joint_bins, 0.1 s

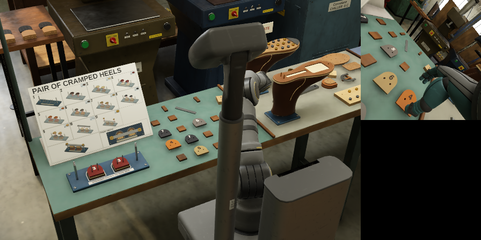R joints 18 45 -28 79 64 44 -77, 554 -271 75, -1 0 -100, 100 2 -1, 64, tips 12 1 104, 17 77 105, 3 77 105. Torso joints 522. Base. Camera -726 586 1133, 74 -34 -59, -43 -90 -2

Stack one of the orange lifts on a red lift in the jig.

130 132 130 125 130 127 126 201 128 128 128 128 128 128 128 128 128 128 128 128 128
